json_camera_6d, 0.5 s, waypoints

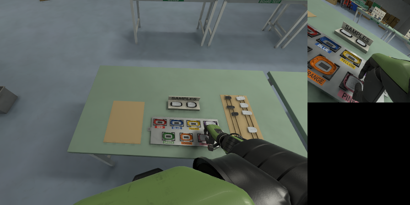R 285 189 736, -8 54 83, 2 -84 55, 5, tips 17 33 107, 18 62 109, 6 43 74, -10 40 66. Base. Camera 749, 0 -54 -84
{"arm": {"position": [0.285, 0.189, 0.736], "rotation": [-0.997, -0.062, -0.056, 0.022, -0.836, 0.548], "gripper": 0.005, "thumb": [0.017, 0.033, 0.107], "index": [0.018, 0.062, 0.109], "middle": [0.006, 0.043, 0.074], "ring": [-0.010, 0.040, 0.066]}, "base": [0.000, 0.000, 0.000]}

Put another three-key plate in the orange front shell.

{"arm": {"position": [0.307, 0.165, 0.741], "rotation": [-0.996, -0.057, -0.065, 0.013, -0.847, 0.532], "gripper": 0.018, "thumb": [0.017, 0.024, 0.107], "index": [0.017, 0.071, 0.108], "middle": [0.006, 0.043, 0.074], "ring": [-0.010, 0.040, 0.066]}, "base": [0.000, 0.000, 0.000]}
